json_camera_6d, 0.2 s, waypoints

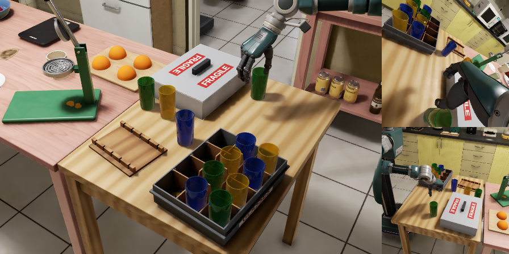R 199 -161 1293, 1 78 63, -84 35 -42, 66, tips 15 6 124, 23 87 125, 6 87 125, -10 40 66, -21 39 59. Camera 832, 0 -77 -63
{"arm": {"position": [0.199, -0.161, 1.293], "rotation": [0.544, 0.524, -0.655, -0.839, 0.345, -0.421], "gripper": 0.066, "thumb": [0.015, 0.006, 0.124], "index": [0.023, 0.087, 0.125], "middle": [0.006, 0.087, 0.125], "ring": [-0.010, 0.040, 0.066], "little": [-0.021, 0.039, 0.059]}}

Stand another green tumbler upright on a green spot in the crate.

{"arm": {"position": [0.218, -0.189, 1.337], "rotation": [0.414, 0.575, -0.706, -0.910, 0.261, -0.322], "gripper": 0.066, "thumb": [0.016, 0.006, 0.124], "index": [0.023, 0.087, 0.125], "middle": [0.006, 0.087, 0.125], "ring": [-0.010, 0.040, 0.065], "little": [-0.021, 0.039, 0.059]}}
